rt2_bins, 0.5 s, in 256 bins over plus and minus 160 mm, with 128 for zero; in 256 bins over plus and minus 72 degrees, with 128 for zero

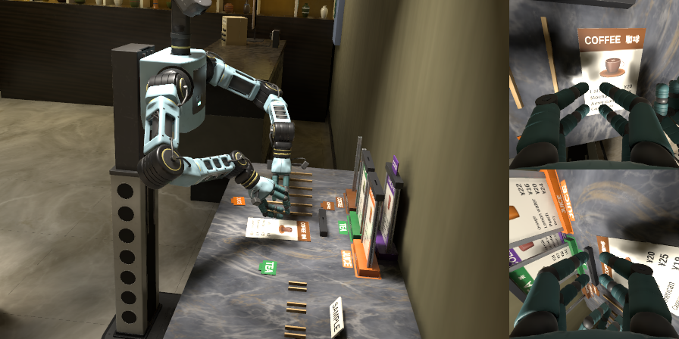R 428 -171 104, 72 16 -67, -69 13 -71, 13, tips 19 -14 131, 19 15 131, -19 15 131, -19 -15 131. L 409 -38 93, 3 -21 -98, 1 -98 21, 14, tips 19 15 131, 19 -15 131, -19 -15 131, -19 15 131. Base. Camera 483 -1705 782, -9 94 -34, 99 12 5

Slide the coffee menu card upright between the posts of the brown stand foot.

0 124 127 125 150 168 95 225 128 128 128 128 128 128 128 128 128 128 128 128 127 128 127 127 129 130 223 128 128 128 128 128 128 128 128 128 128 128 128 128 128 128
